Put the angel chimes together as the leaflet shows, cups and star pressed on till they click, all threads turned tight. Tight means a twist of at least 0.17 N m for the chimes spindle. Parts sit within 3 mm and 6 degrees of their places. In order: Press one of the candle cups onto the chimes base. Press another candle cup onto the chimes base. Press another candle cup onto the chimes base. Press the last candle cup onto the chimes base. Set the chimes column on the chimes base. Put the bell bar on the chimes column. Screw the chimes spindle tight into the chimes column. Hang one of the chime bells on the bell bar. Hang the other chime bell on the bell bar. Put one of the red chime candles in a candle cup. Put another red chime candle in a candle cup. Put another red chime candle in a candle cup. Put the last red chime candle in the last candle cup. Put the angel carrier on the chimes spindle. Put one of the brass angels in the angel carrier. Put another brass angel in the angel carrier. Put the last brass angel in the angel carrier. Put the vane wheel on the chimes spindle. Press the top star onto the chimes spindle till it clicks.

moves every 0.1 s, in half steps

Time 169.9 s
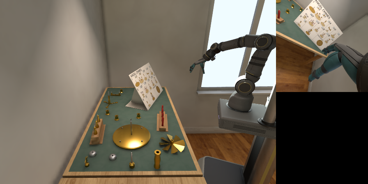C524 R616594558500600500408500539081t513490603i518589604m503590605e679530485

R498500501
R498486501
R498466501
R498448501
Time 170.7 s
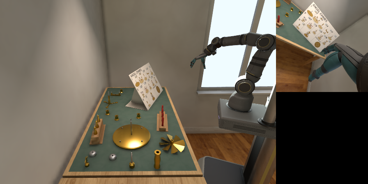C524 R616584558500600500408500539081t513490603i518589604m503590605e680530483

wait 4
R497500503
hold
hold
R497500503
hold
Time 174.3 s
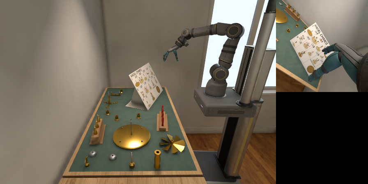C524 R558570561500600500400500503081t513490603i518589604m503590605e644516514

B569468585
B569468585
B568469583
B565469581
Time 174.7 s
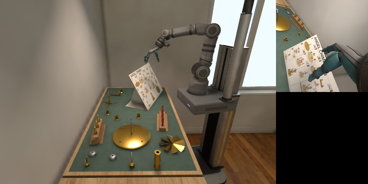C524 R521570552500600500402500480081t513490603i518589604m503590605e616516526

B562471577
B557472571
B552475564
B545478556
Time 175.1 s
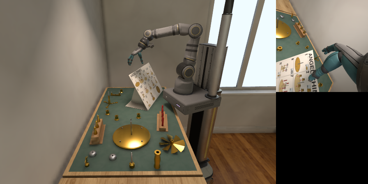C524 R491570537500600500408500461081t513490603i518589604m503590605e590516531

B538481548
B530484538
B522488528
B514493517
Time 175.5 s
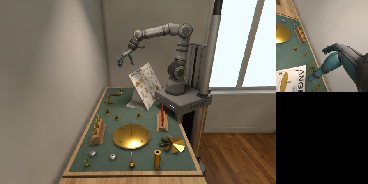C524 R476570526500600500413500450081t513490603i518589604m503590605e575516531

hold
hold
hold
hold
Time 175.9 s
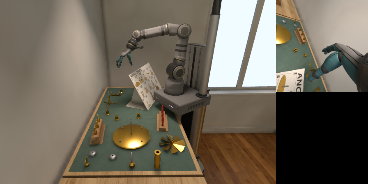C524 R476570525500600500414500449081t513490603i518589604m503590605e574516531

hold
hold
hold
Ri501500500m501500500
Ri502500500
Rm502500500
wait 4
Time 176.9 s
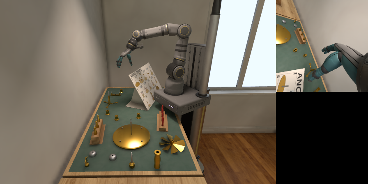C524 R475570525500600500414500449081t513490603i520589604m506590605e574516531

R488520492500506500500t500503501i500494501m500497500
R475542485500514500500t500508501i500488501m500491500
R459570472500524500500t500511501i500486501m500488500
R448588465500530500500t500512500i500489500m500488500
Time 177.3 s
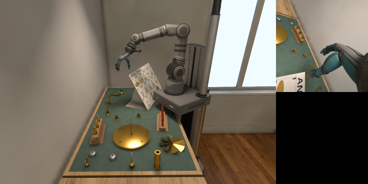C524 R471577522500600500410500457066t513499605i520575606m505579605e571516530

R440602459500534500500t500511500i500489500m500488500
R436608457500538500500t500511500i500490500m500488500
R435612455500538500500t500511500i500496500m500490500
R435614455500540500500t500504500i500496500m500495500
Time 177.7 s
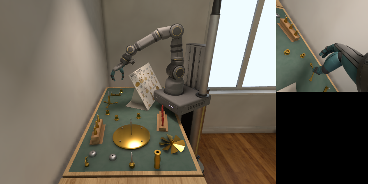C524 R461594515501600500403501476041t513512605i520566606m505566605e559515525

R434614454501538502500t500503500m500497500
R434614454500540503500t500504499i500496499m500497499
R434614454500538503500t501521496i499489498m500489497
R435614455498538501500t500503500i500499500m500498500
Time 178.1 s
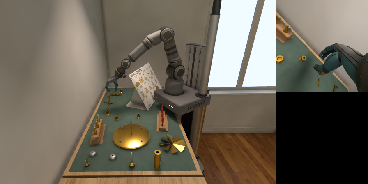C524 R451613508501600500400501498022t513523603i519558604m505559604e542519515

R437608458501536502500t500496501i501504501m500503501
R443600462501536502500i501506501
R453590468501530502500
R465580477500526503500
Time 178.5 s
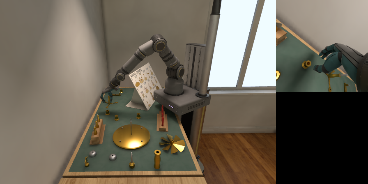C524 R442629502501600500401501517035t513516605i520564606m505563605e529530498

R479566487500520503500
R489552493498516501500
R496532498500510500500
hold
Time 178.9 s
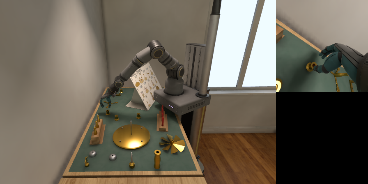C524 R440638501500600500403500526036t513515605i520564606m505564605e524538491

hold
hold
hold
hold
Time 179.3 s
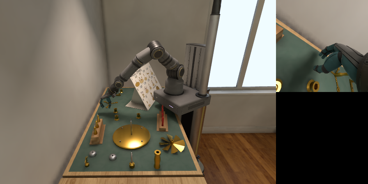C524 R440638501500600500403500526036t513515605i520564606m505564605e524539490

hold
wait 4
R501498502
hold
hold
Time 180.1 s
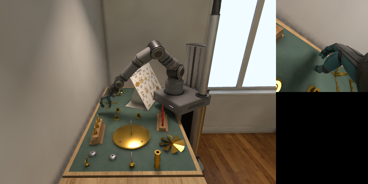C524 R440638501500600500403500526036t513515605i520564606m505564605e524539490

hold
R519496510500508500500
R541492521500516500500
R565486532500524500500
R577484538500528500500
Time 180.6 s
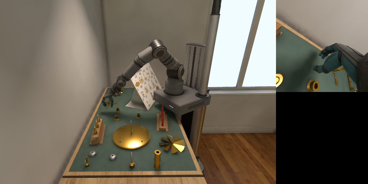C524 R445637503500600500405500532036t513515605i520564606m505564605e528537488

R577486538500528500500
R569494534500526500500
R549508525500522500500
R530522517502516499500
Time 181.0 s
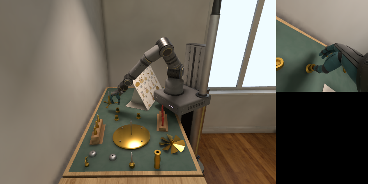C524 R457635509500600499411500546036t513515605i520564606m505564605e536534484

R512522508502510499500
hold
hold
R500500500
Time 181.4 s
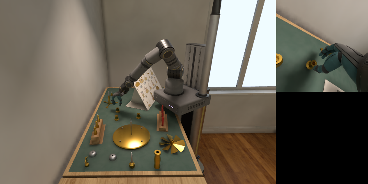C524 R459638510500600500413500550036t513515605i520564606m505564605e536537482

hold
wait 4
R500518500
R500536500
R500550500
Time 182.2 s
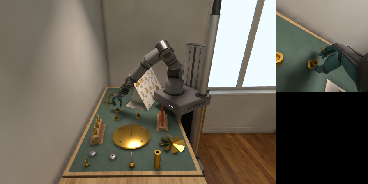C524 R459641510500600500413500550036t513515605i520564606m505564605e535538481

R498552501t500504500i500496500m500497500
R500544500t500506500i500494500m500495500
R500536500t500506500i500494500m500495500
R500522500t500505500i500494500m500495500
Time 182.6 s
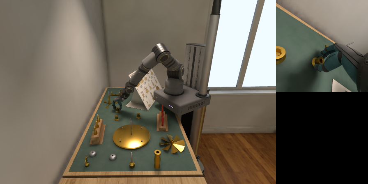C524 R459649510500600500413500550025t513521605i520558606m505559605e531542481

Rt500505500i500494500m500495500
Rt500505500i500494500m500495500
Rt500505500i500494500m500495500
Rt500501500i500497500m500499500
